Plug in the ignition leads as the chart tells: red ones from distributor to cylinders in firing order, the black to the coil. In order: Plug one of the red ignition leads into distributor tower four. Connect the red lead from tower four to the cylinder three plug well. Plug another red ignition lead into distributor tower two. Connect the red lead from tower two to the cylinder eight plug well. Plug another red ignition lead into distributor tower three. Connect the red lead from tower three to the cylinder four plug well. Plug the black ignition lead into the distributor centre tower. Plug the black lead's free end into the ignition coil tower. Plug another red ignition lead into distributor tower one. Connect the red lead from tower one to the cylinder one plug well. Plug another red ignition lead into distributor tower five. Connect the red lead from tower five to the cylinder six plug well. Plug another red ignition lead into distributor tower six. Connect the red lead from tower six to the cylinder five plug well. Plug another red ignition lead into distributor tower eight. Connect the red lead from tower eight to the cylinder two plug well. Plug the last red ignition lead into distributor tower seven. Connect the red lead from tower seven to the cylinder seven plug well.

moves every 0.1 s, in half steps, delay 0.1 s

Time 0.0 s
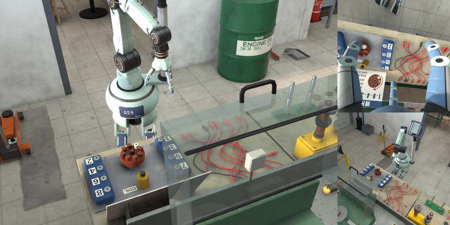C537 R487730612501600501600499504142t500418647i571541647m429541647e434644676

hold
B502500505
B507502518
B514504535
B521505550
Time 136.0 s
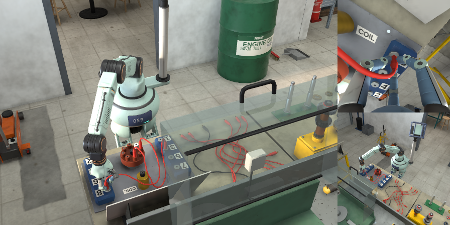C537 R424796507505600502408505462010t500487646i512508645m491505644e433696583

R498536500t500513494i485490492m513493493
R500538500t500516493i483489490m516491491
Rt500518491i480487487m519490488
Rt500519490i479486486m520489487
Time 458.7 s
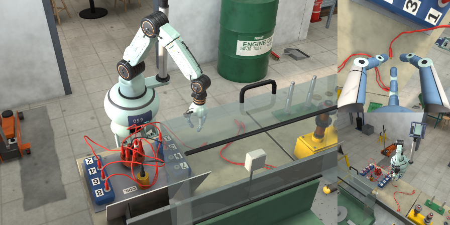C537 R530783590496600498472500596032t500476646i520512646m479512647e480661629

R531540511500440502500
R528538509500444502500
R524534509500450500500
R518526507500460498500
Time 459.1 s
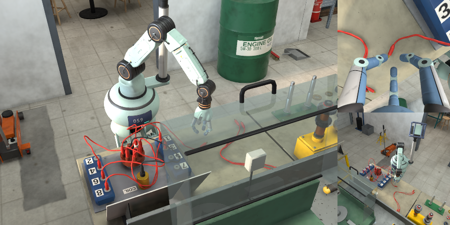C537 R537791592495600497434499575032t500476646i520512646m479512647e487666627

R512518503500472498500
R506510502500486500500
hold
hold
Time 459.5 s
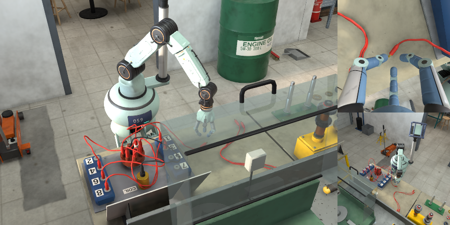C537 R539795592496600496422500562032t500476646i520512646m479512647e490669626

hold
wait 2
R498516500500504498500t500498500i502501500m499501499
R494532502502506498500
R492546502504510498500m499501500
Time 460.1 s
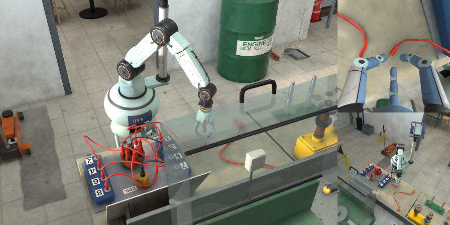C537 R539797593497600496423500564033t500475646i521513646m479512647e491669625

R490554502504512496500
R492556502504510496500
R492554504502508498500
R494548502502504498500
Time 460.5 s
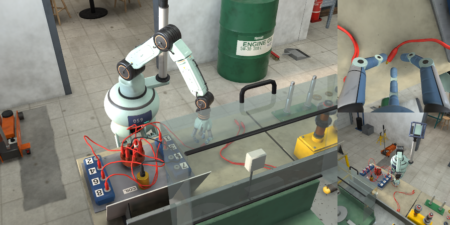C537 R537809593499600499428500569036t500474646i522513646m478513647e494675621

R498538500
R500528500
R500520502500502500500
R500510500
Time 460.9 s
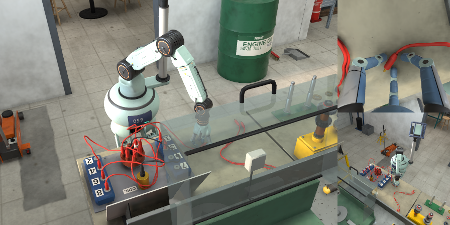C537 R536816594500600500429500570035t500474646i522513646m478513646e497680618

hold
Rm499500501
Ri500500501
Rt500504501i497498501m503497501
hold
Rt500505500i496498500
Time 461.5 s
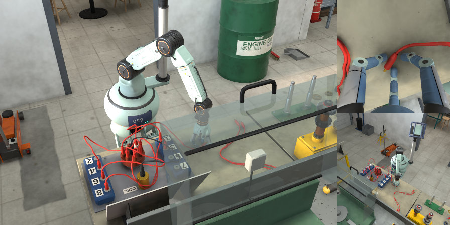C537 R536816594500600500429500571034t500476647i522513647m479513646e497680618

Rt500506500i495497500m504497500
Rt500506500m504497500
Rt500505500i496497500m504497500
Rt500506500i496497500m504497500
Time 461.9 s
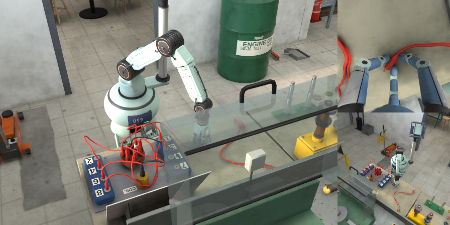C537 R537816593500600500429501571024t500481647i517510647m483510647e497680618

Rt500501500i498498500m500499500
Rt500511495i488493494m512493494
Rt500520489i477486485m523486485
Rt500527483i470482476m531482476
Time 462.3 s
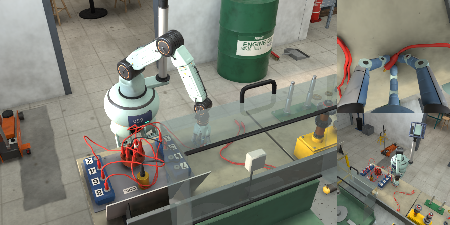C537 R537816593501600499429501571018t500483647i514509646m486509646e497680618

Ri473481478m525483480
Rt500526485i477481481m517484485
Ri479480482m514483488
hold
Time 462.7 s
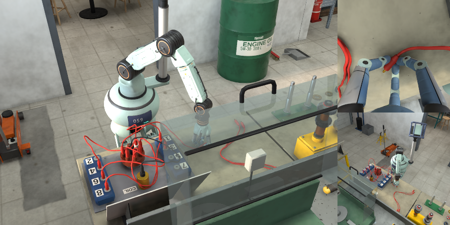C537 R537816593501600499429501571010t500484646i509509644m495508642e497680618

R496504504
R496484502t500526485i479479481m514482487
R496456500500500502500
R492418494498502502500t500527484i480479482m513483488
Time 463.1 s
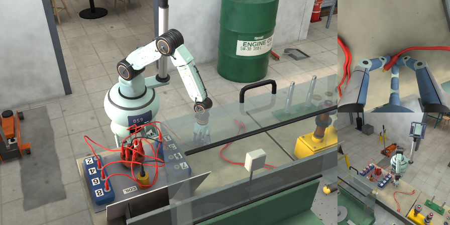C537 R536814593500600500429500571010t500483646i509508644m494507642e497679618

R485394489496504504500
R481388485494506506500
R477390483494508508500t500528483i481479482m512483488
R473394475491512512500
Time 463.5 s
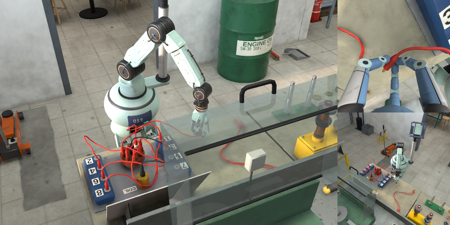C537 R533791591497600496432501573010t500483646i509508644m494507642e487667625

R464402468487516517500i481478482m511482489
R454422458483522525500
R448448448479526531500i482478482m510482490
R447476444480528533500
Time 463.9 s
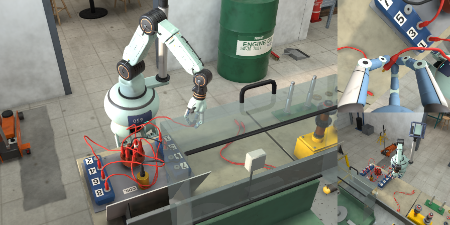C537 R523772583482597487443500582010t500483646i509508644m494507642e478659631

R445498442480530535500
R447512444482530537500t501529482i483477482m509482490
R449516446484530539500
R454518450484528541500i483477483m508482491
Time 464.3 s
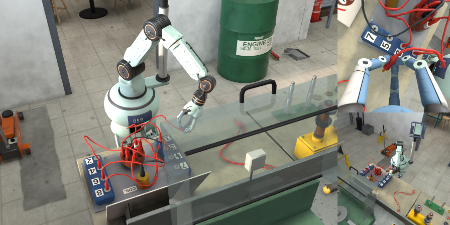C537 R511770570454587481463500593010t500482646i509508644m494507643e483664626

R460520454486524543500
R468520461488522545500t501529482i484477483m507482492
R477522469490518547500
R487526479490512549500
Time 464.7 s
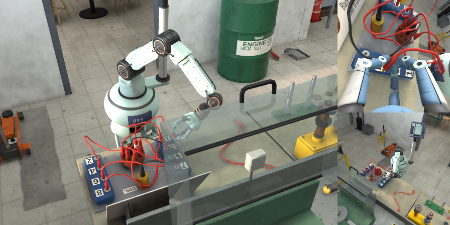C537 R502774561426565485481500598010t500482646i509508644m494506643e493678616

R491532486490508549500t501529481i485476483m506482491
R490550492492506542500
R484564495495504532500t501530481m505482492
R472552495499502518500t501530481m504482493
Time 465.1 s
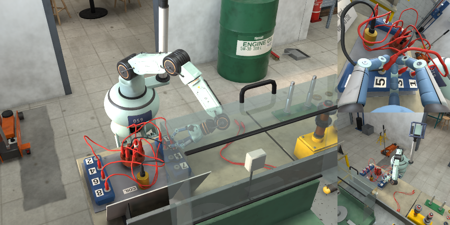C537 R499782558408536488487500599010t500482646i510507644m494506643e504700608

R466528496498500508500
R476510497500498502500
Rt501531480i485477484m503482493
hold
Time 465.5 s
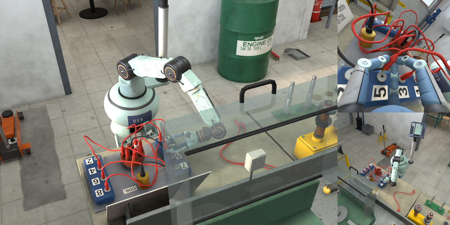C537 R493787557406531488487500599010t500482647i510507644m493506643e505707604

hold
hold
R502506504t501529482i487478486m502484495
R506510506t501526485i490481489m499486497
R508514506t501524486i492483491m498488497
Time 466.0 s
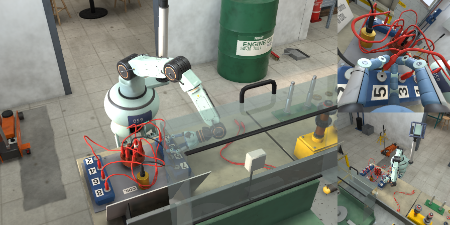C537 R493788558406531488487500599010t500482647i510507644m493506643e505707605

R508516508t501522488i493484492m498489498
R504518506t501521489i494485493m498489498
R500516504t501520490i495485494m497490499
R498514502t501520490i495486494
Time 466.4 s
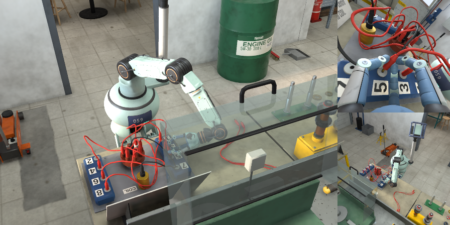C537 R495791559406531488487500599011t500481647i510507644m492506643e506710605

R498510502t501519490i496486494m497491499
R502506500t501519491
R510502498t501519491i496487495
R514502497t501518491
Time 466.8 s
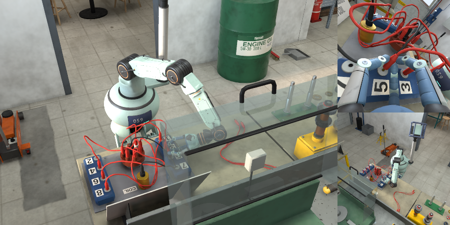C537 R495793559406531488487500599012t500481647i510507645m492506643e507711605

R514504497
R514504497
R514504497
R508506498
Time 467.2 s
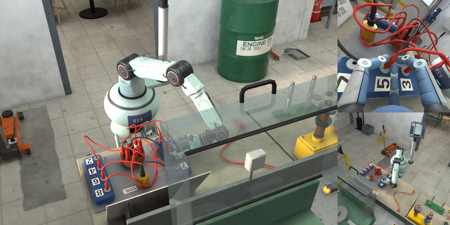C537 R497793559406531488487500599013t500481647i512507645m492506644e508713605

R502508500
R500508500t500516493i486493492m509493493
R498508500
R496508500
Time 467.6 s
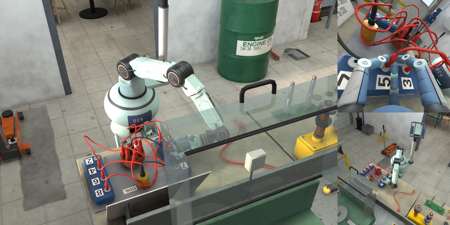C537 R498794559406530488487500599013t500481647i513507645m492507644e508714605

R496506498
R496504498
R496504500
R500504500
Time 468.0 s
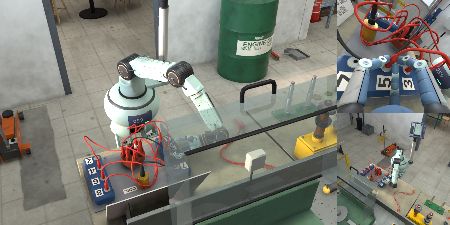C537 R497795559406531488487500599012t500483647i511509645m494508643e508714605

R502504500
hold
hold
hold
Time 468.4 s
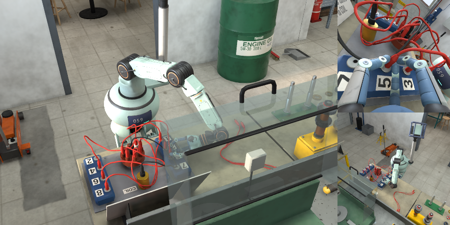C537 R497795559406531488487500599011t500483647i511509645m495508642e508714605

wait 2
Rt500513494i490491493m504494496
Rt500505497i498496497m497498500
R500502500500500498500t500496499i507501500m488503503
Rt500493500i510503502m485505504
R500502500502500494500t500493500i510502502m484505504
R500500500502500490500m492502502
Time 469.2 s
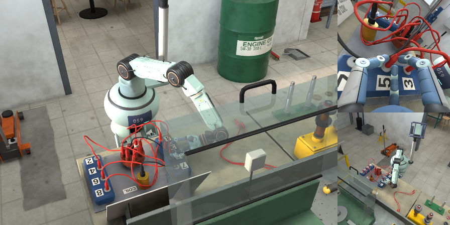C537 R497795559406532488487500599025t500478646i517511646m484511645e508714605

R498496500503500484500t500499500i503501500
R498494498503500476500i500501500
R498494498505500470500i499500500
R498494500504500466500
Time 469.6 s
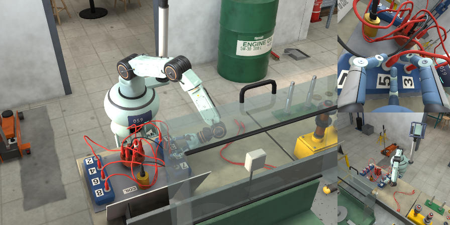C537 R497795559412546488487500599033t500476646i521512646m479512646e505707605

R496494498504500464500
R496494498506500462500
R496496498506500462500
R494496498504500464500
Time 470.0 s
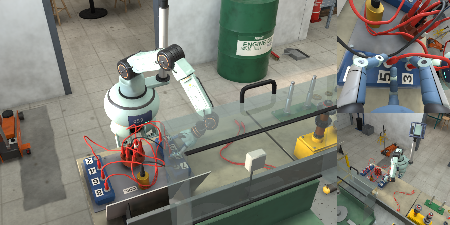C537 R497794558428569490487500599032t500476646i520512646m479512646e497692606

R494496498504500464500i501500500
R494496498506500462500
R494498498506500462500
R492500498506500462500i503501501
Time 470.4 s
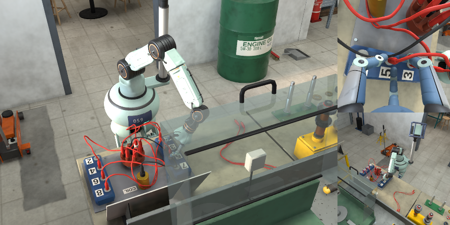C537 R496794558450586493487500599031t500476646i519511646m479512646e488681608

R492500498506500462500
R492500498504500464500
R490502498504500464500i504501501
R490502498506500466500
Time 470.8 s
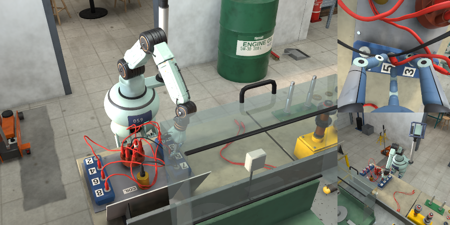C537 R496794558475597496487501599031t500476646i519512646m479512646e478672610

R492502498507500470500
R494504498505500474500i505500501
R494504500503500482500
R494504500501500486500
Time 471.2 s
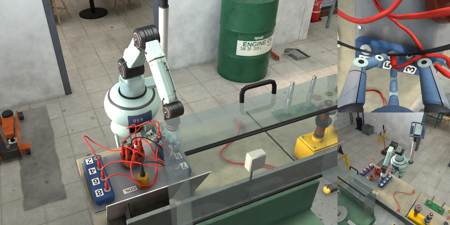C537 R496794558495600499488500599032t500476646i520512647m479512646e471669610

hold
Ri504500501
hold
Ri504500501
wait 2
Rt500510500i496497500m509495500
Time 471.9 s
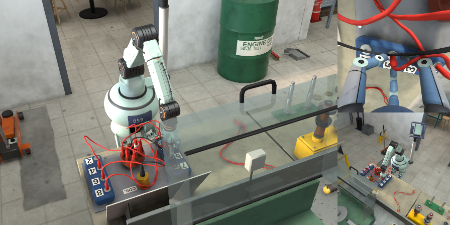C537 R496794558500600499488501599033t500476646i521512647m479512646e469668610

R500502500i495497499
Rt500504500i495497499m504498500
Ri495497500m504498500
Rt500499500i496497500
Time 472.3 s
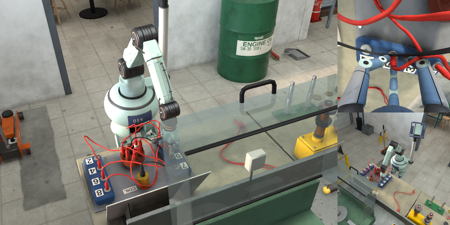C537 R495794557500600499488500599020t500482647i517510647m485508647e469668610

Ri496497500
Rt500508497i492495495m509495495
Rt500518492i482489488m519489488
Rt500524487i476485481m525486481
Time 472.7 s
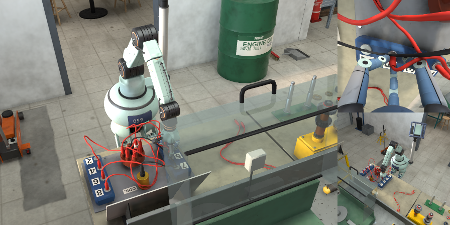C537 R496794558500600500488500599012t500483646i511507645m490506645e469668610

Rt500517492i484489489m516491489
Rt500513494i488491493m512493493
Rm511493493
hold
Rt500515493i486490491m513491491
Rt500516492i485490490m514491490
Rt500517491i484489489m516490489
Rt500515493i486490491m513491491
Rt500513494i488492493m511493493
Ri490492494m510493494
Ri488491492m512492492
Rt500515493i486490491m513491491
Rt500516492m514491490
Rm514491491
R500500500502500500500t500515493
R502500498504500504500
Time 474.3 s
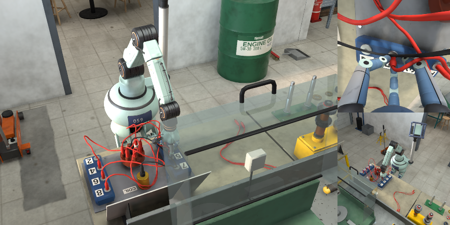C537 R496794557500600500488500599009t500484646i510507645m492505644e469668610

R502504496506500504500t500513494i489492493m511493493
R500508498t500514493i487491492m512492492
R500514500
R500520502
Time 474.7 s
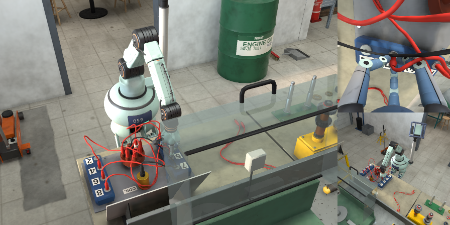C537 R496795557498600502488497599009t500484646i510508645m492506645e470669609

R500526502
R500532500t500515493i486490491m513491491
R498536500t500517492i484489490m515490490
R498540502t500519490i480486487m518487487
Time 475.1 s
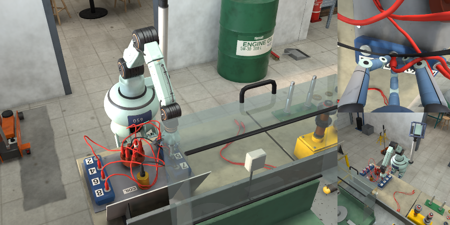C537 R496795557498600502488498599009t500485646i510508644m493506643e470670608

R498542502t500522488i477484484m521485484
Rt500523487i475483482m523484482
Rt500524486i474482480m524483481
Rt500525485m525483480
Ri473481479
Rt500526484i472481478m526482478
R498538502i472481477
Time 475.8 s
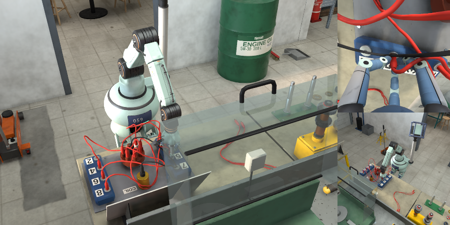C537 R496796557498600501488499599008t500486645i509508643m494507642e470670608

Rt500527484i472480477m527481477
hold
R498530502502500500500t500524486i474482480m524483480
R498516502498500498500t500511494i488490492m510491493
R496508502498500496500t500496500i505500501m492501502
R498508502t500491502i511504503m486505504
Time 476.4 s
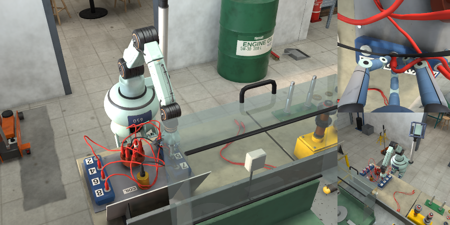C537 R496796557499600500488500599009t500485645i510508643m493506643e470670609

R498506500t500490502i513504504m484507504
R500504500t500491502i513504504m488506503
R498498502500504498500t500497500i510503502m495502501
R498494502500514498500i508502501m500500501
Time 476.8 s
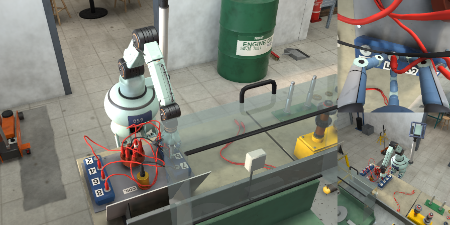C537 R496796557499600500488500599034t500475647i521512647m478512646e469669609

R498490500500528500500t500502500m501499500
R498492500500540500500i503501500
R500496502500548498500i501500500
R500498502500550498500i499500500
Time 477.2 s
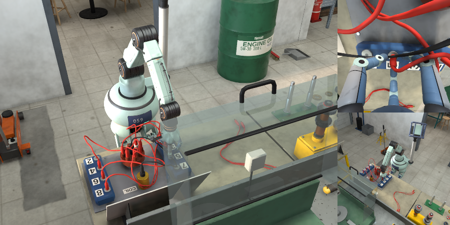C537 R496794557500600500512500599036t500476647i526513647m479512647e469668610

R500500500498546500500i498500500
R502500500498542500500i497500500
R502500500500536500500i496500500
R500502500500526500500
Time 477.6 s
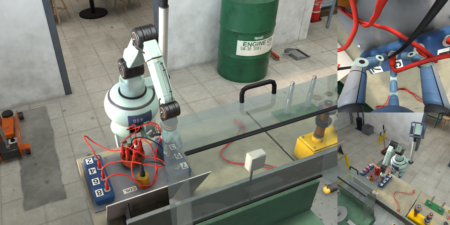C537 R496794557500600500545500589034t500476647i524513647m479512647e469668610

R500502500500516500500i497499499
hold
R500500500500502500500
hold
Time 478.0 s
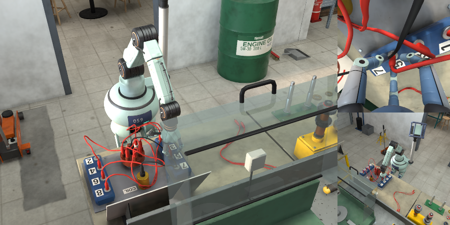C537 R496794557500600500554500584032t500476647i521512647m479512647e469668610

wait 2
R504500498t500505500i491495500m509495500
R506500498
Rt500506500i496497500m505498500
R500502500t500506500i497498500m504498500
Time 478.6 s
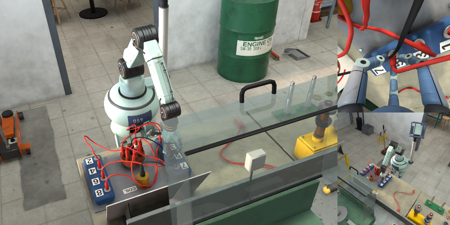C537 R497794557500600500554500584022t500479647i515509647m484509647e469668610

Rt500504500i499499500m501500500
Rt500507497i491494496m509495496
Rt500515492i481489489m518490489
Rt500518491i478486486m521488487
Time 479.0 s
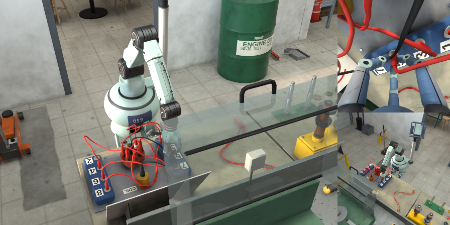C537 R497794557500600500554500584016t500482648i514509647m488507646e469668610

Rt500516492i481488488m517490490
Rm516491490
Rt500513494i485491492m513494493
hold
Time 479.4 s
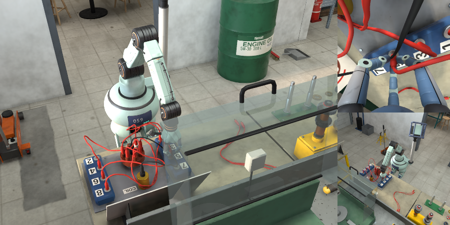C537 R497794557499600500554501584012t500483647i512507646m490504645e469668610

hold
R500502502498500500500t500512494i485491491
Rt500512495i486491492m512494493
R500502502498500500500t500511495
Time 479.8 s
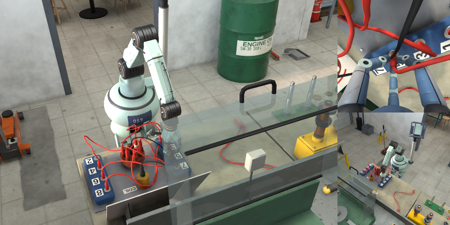C537 R497794557499600499554502584012t500483646i512508647m490505645e469668610

hold
R500506502i487491492m511494493
R500512500
R500518502m512494493
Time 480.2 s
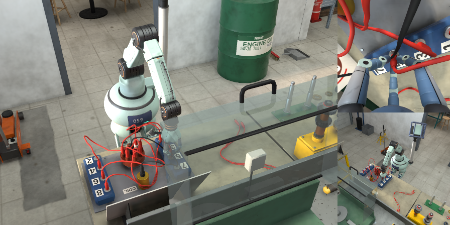C537 R497794557499600497554503584012t500483646i512508647m490505646e469668611

R500526502t500512495i485490491m513493492
R502532504t500513494i483488489m516492490
R502532502t500517492i481487487m518491488
R502530500t500517492i480487486m520490487
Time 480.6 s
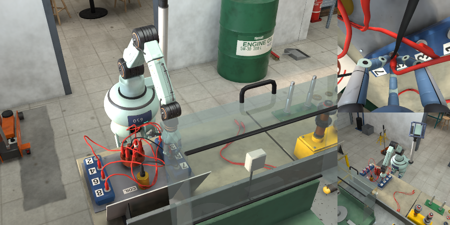C537 R496796557499600497554503584011t500484645i511508646m490504645e470669610

R502534500t500519491i477485484m522488485
R504534502t500521489i475483481m525487482
R504534504t500522488i473482479m526486480
Rt500523488m527485479
R502534504i472481478m528485479
Rt500525486i470480475m529484476
R500534502m530484476
R502536502
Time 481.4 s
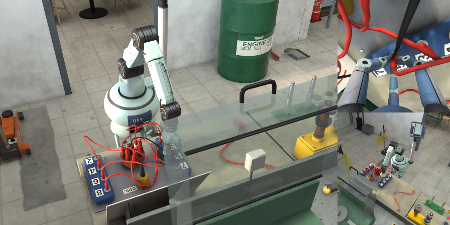C537 R496796557499600496554504584010t500485644i510509645m490505645e470669610

Rt500525486i469479474m530483475
Rt500526486i469478473m531483474
Rt500526485i468478472m531482473
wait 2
Rm532482473
Rt500526485i467477471m532482472
Rt500527485
hold
R502532504t500526485i467477471
R502522504506500498500t500519491i475482481m523486482
R502510504508500498500t500503499i494493495m505497496
